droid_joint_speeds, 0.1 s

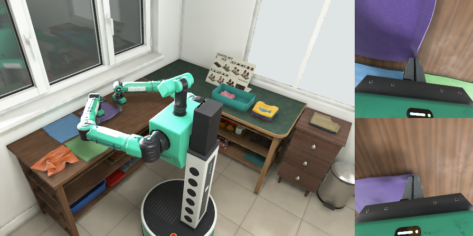R joints 80 29 -79 77 -102 93 -38, 706 -175 792, 4 -1 -100, -99 9 -4, 2. L joints 87 13 -90 64 86 -86 -43, 723 40 792, 4 0 -100, -100 8 -4, 2. Torso joints 479. Base. Camera -528 1008 1963, 41 -69 -60, -84 -54 5

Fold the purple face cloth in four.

[0.00, 0.19, 0.03, 0.48, 0.05, 0.10, 0.28, 1.00, 0.14, 0.21, -0.14, 0.57, 0.13, 0.03, 0.37, 0.98, -0.043, 0.000, 0.000, 0.00]
